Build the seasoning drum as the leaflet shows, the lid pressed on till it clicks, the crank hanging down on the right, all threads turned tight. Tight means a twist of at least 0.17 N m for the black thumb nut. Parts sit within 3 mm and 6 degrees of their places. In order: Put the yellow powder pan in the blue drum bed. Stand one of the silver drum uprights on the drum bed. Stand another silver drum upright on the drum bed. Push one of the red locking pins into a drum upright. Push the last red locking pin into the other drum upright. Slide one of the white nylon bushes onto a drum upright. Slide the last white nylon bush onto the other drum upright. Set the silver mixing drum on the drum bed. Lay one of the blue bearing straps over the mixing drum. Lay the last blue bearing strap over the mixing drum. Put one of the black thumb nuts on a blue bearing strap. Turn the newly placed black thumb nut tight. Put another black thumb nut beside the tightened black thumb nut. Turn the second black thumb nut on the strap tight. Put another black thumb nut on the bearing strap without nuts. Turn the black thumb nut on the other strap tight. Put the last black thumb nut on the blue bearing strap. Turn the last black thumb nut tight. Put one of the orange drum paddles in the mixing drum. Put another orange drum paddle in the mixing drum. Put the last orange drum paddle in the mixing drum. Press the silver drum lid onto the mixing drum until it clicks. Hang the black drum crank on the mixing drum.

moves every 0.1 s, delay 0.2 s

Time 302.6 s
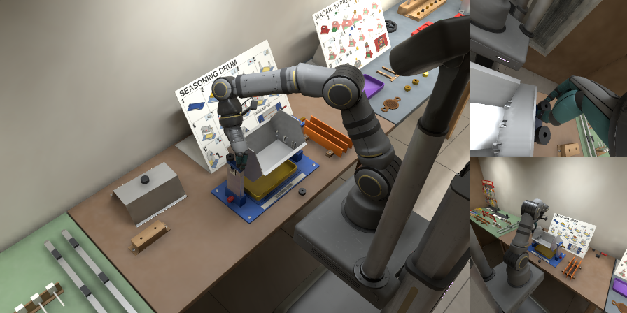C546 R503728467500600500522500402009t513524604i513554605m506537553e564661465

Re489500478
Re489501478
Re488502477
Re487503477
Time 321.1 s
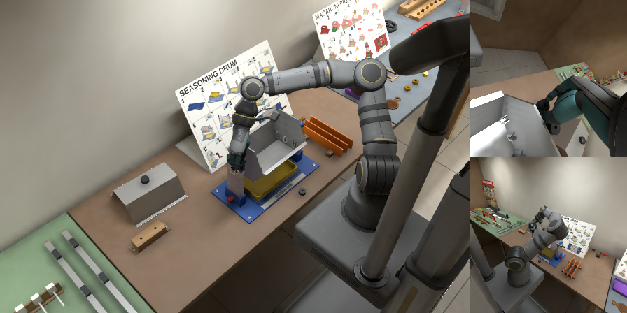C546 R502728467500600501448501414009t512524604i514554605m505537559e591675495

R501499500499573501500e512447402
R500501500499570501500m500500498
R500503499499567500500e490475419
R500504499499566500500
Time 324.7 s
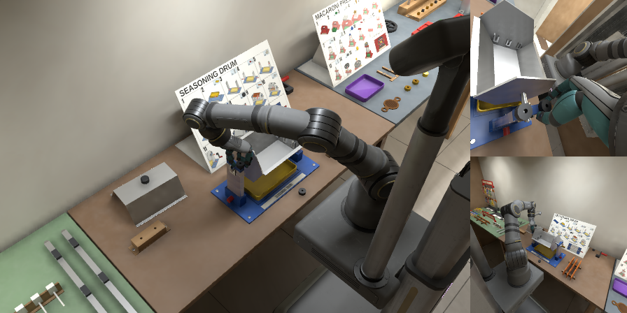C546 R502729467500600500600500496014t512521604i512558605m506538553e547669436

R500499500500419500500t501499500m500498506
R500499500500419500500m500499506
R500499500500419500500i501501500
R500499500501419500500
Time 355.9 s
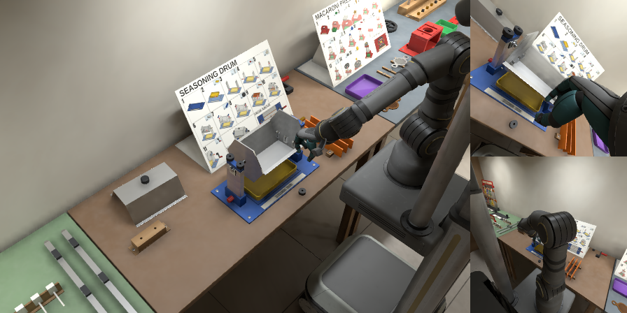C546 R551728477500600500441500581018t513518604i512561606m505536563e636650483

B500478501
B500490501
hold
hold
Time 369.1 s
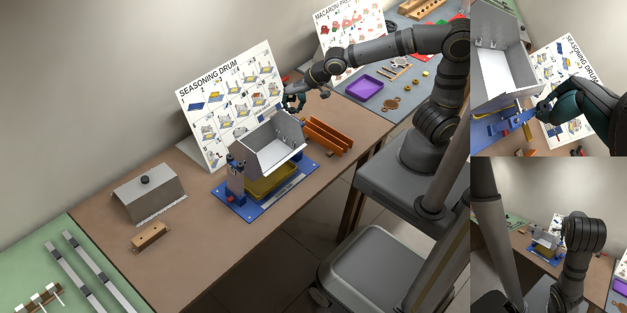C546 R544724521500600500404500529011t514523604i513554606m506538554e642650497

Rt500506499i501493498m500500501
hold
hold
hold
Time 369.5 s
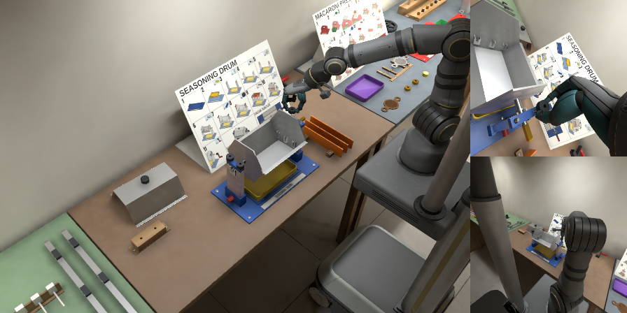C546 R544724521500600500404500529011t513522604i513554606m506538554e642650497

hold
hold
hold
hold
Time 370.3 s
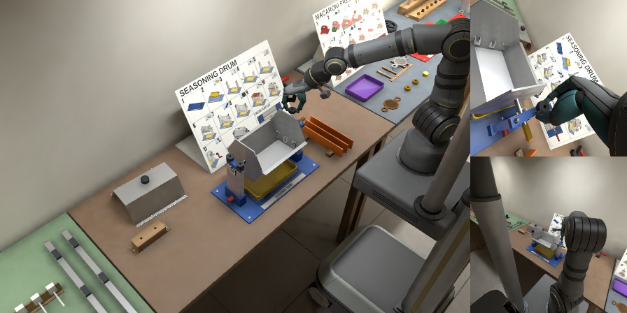C546 R544724521500600500404500529011t513522605i513553605m506538555e642650497

R500500501
R500502502
R500504502
R500506503
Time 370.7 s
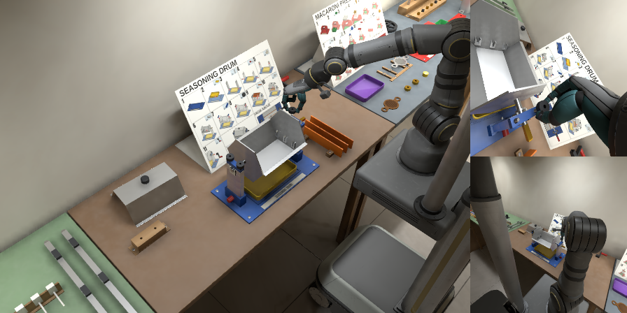C546 R544724521500600500404500529011t513522605i513553605m506538555e642650497

R500506502
R500506502
R500505501
R500505501
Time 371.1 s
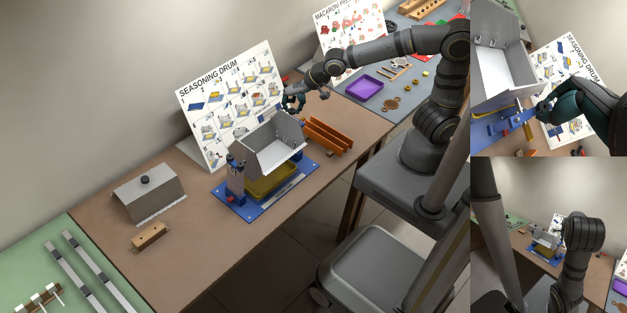C546 R544726521500600500404500529011t513522605i513553605m506538555e641650497

R500504501
R500504501
R501503501
hold
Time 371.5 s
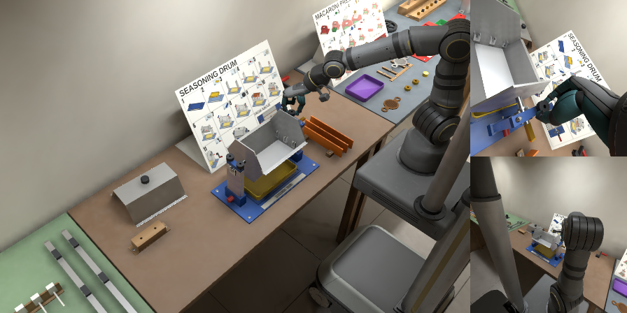C546 R544727521500600500404500529011t513522605i513553605m506538555e640650497

hold
Rt500507498
Rt500509498i501492498m500500499
Rt500510497i501491497
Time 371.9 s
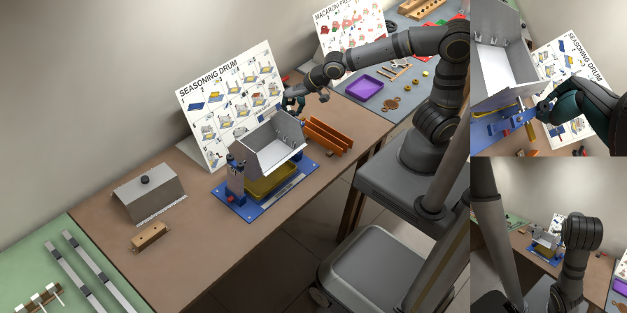C546 R544728521500600500404500529011t513522605i513553605m506538555e640650497

Rt501511497i502489497
Rt501512497i502488496m500500499
Rt501513497i502487496
hold
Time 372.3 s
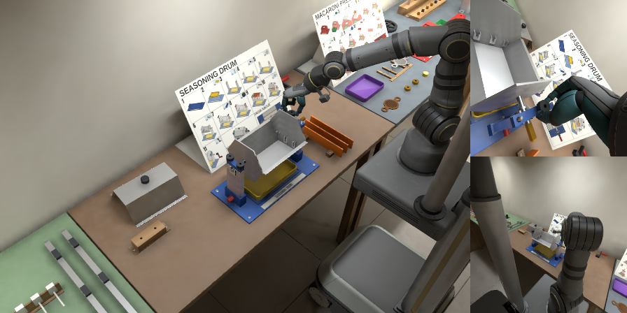C546 R544728521500600500404500529010t513523604i513554605m506538554e640650497

hold
Rt501513496
hold
hold
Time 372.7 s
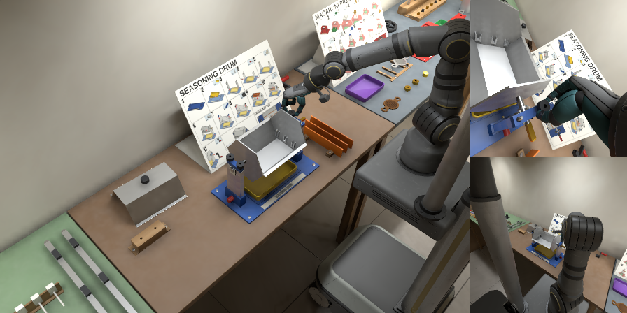C546 R544728521500600500404500529010t513523604i513553605m506538553e640650497

hold
hold
hold
hold
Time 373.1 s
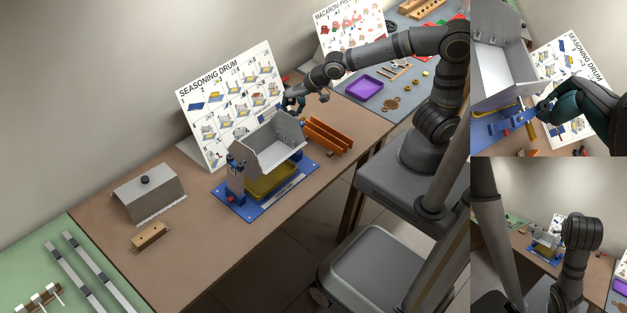C546 R545728521500600500404500529010t513523604i513553605m506538553e640650497

hold
hold
hold
hold
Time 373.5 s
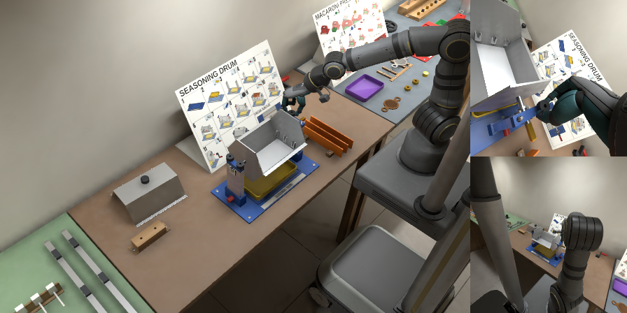C546 R545728521500600500404500529010t513523604i513553605m506538553e640650497

hold
hold
hold
hold
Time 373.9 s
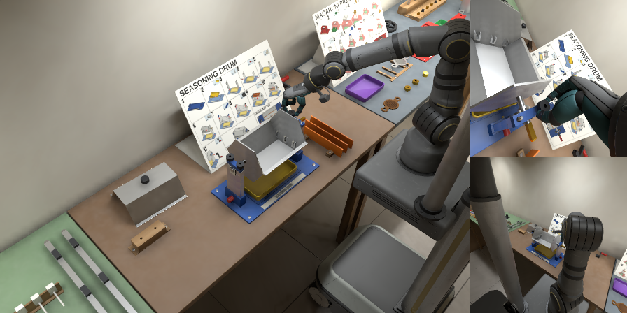C546 R545728521500600500404500529010t513523604i513553605m506538553e640650497

hold
hold
hold
hold
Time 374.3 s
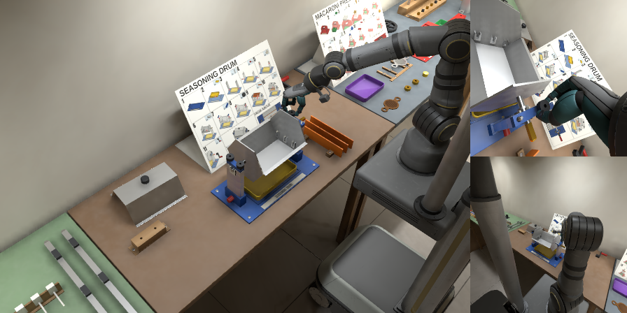C546 R545728521500600500404500529010t513523604i513553605m506538553e640650497

hold
hold
hold
hold
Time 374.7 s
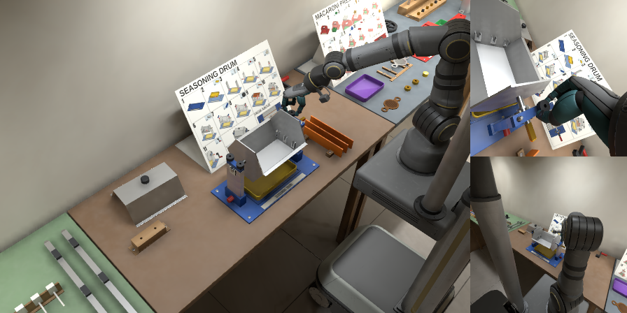C546 R545728521500600500404500529010t513523604i513553605m506538553e640650497

hold
hold
hold
hold
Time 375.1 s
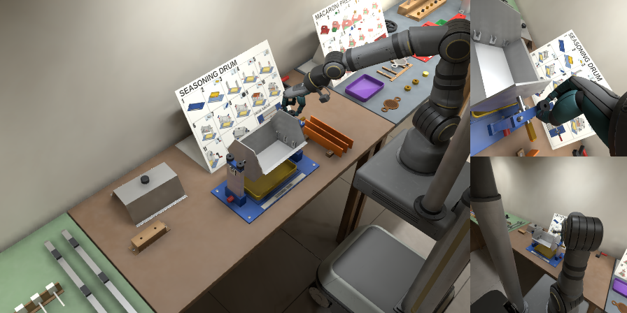C546 R545728521500600500404500529010t513523604i513553605m506538553e640650497

hold
hold
hold
hold
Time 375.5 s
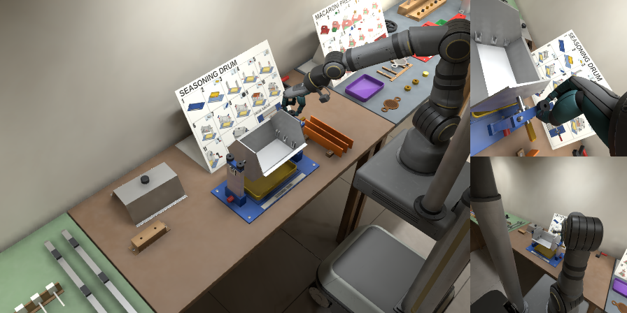C546 R545728521500600500404500529010t513523604i513553605m506538553e640650497

hold
hold
hold
hold
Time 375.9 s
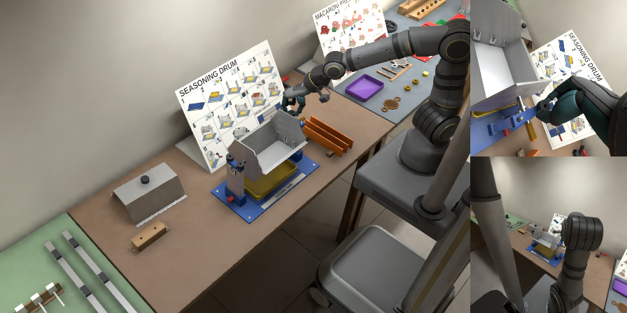C546 R545728521500600500404500529010t513523604i513553605m506538553e640650497

R500500500500509499500
R500500500500518499500
R500500500500531499500
R500500500501541500500
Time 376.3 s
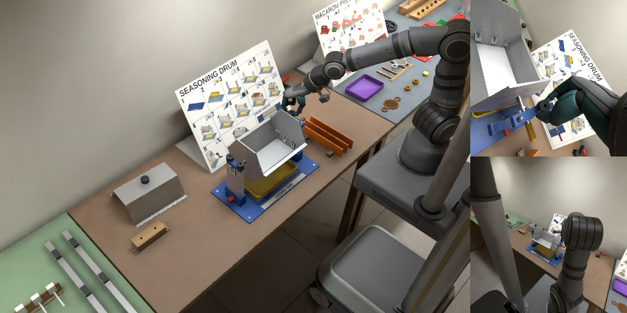C546 R545728521500600500405500530009t513524604i513553605m506538553e640650497

R500500501501551500500
R500500501502560501500
R500500501502567501500e460509475
R500500501502572501500
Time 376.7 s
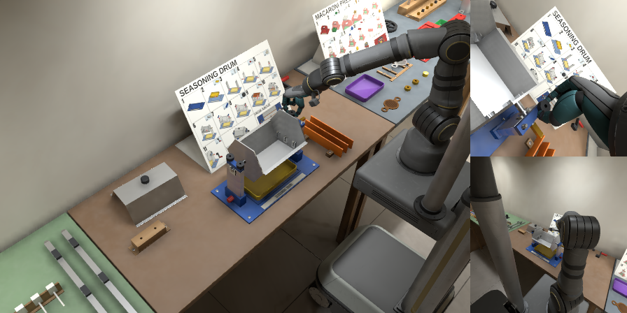C546 R545728521501600499422502563009t511524604i513554605m506538553e638650495

R500500501502575500500
R500500501501575500500
R500500500501575500500
R500500500501575500500
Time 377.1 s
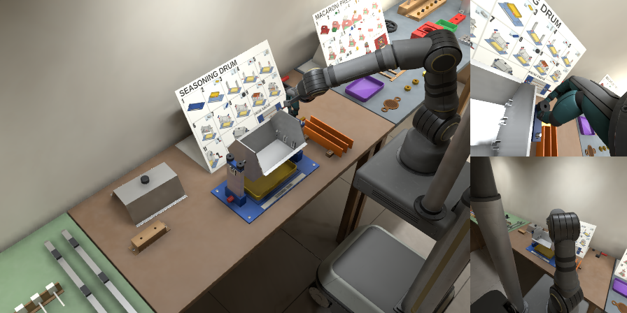C546 R545728521500600500483500599009t511523604i513553605m506537553e625653488

R500500499500575500500
R500501499500575500500
R500501500499572500500t505513497
R500501500499563499500
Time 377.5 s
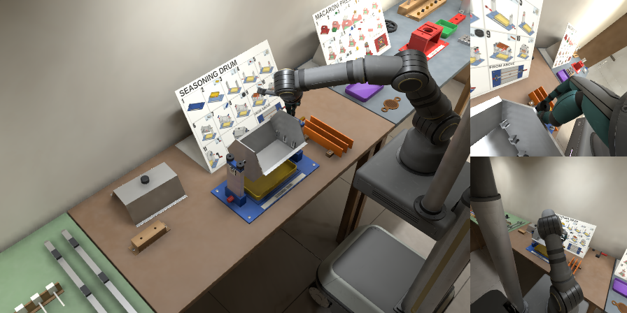C546 R545728521500600501559500581009t511523604i513553605m506537553e607664482

R500500500499550499500
R500500500499532499500
hold
hold
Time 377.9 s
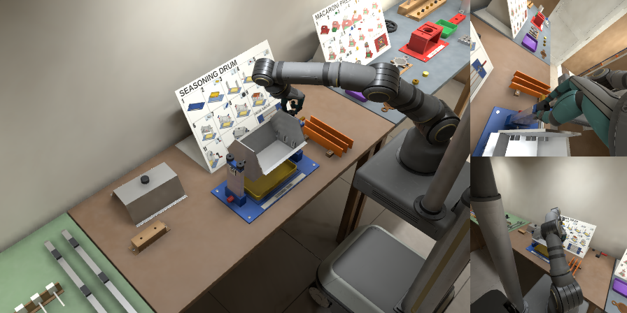C546 R545728521500600501597500524010t512523604i513553605m506537553e594676488

R500500501
Rt502510497i501490497
Rt502506499i500494499
Rt502505499
